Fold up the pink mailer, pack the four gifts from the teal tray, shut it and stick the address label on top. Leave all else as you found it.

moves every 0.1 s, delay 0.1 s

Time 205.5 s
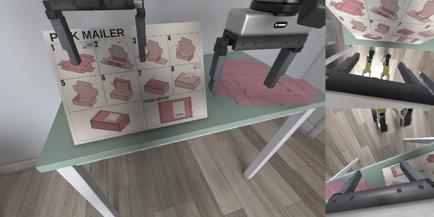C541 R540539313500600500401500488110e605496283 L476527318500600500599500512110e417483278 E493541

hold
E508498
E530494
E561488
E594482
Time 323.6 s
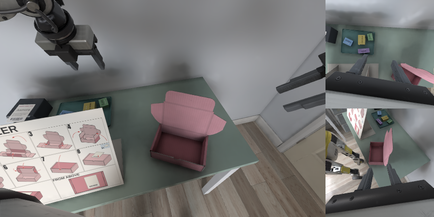C549 R569559309439577518509484598040e627539235 L446562347499592538600500503068e385514288 E512550

R500529502 L475542515500498500500
R500536502 L469552519499496500500
R500535501 L470550519499495500500
R501535501 L470550520499493500500
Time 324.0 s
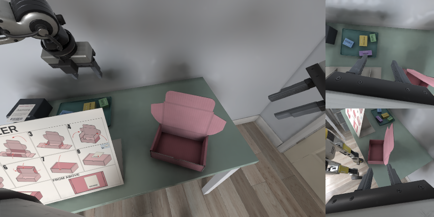C549 R569571310439577518509484598040e627543233 L436579353497593537600500508068e383521286 E512550

R501535501 L471550520499493499500
R500535502 L471550520499493499500e507507511
R500534502 L470550520499494500500
R500534501501500500500 L470549521500495500500
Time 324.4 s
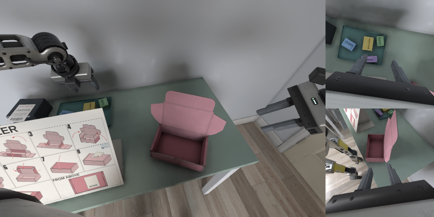C549 R569586310439577518509484598040e626547232 L423601362494594534598500518068e386525290 E512550

R501535502 L470550520500496500500
R500534502 L470549520500497500500
R500532501 L472546518
R500520501 L483528512
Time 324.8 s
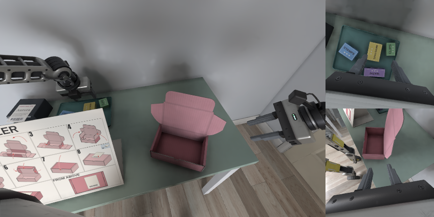C549 R569601311438577519509483598040e624552232 L410623370492594533597500523068e392533297 E512550

L494509505
hold
R500500499 L501499500500499500500
hold
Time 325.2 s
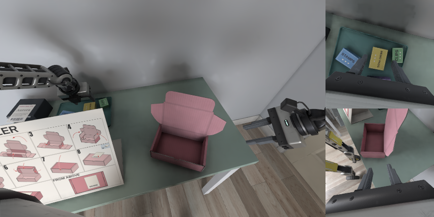C549 R569604311439577519509483598040e624553232 L407628372492594533597500523068e393534298 E512550

hold
L500500500
hold
L500508500
L499522500500501500500
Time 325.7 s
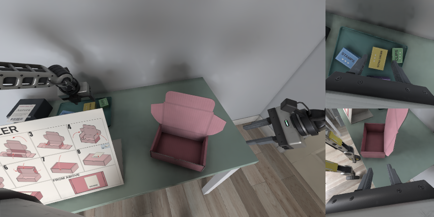C549 R569604311439577519509483598040e624553232 L407628372492594533597500523068e393535299 E512550

L499529500
L499525500
L500519500
L500517500
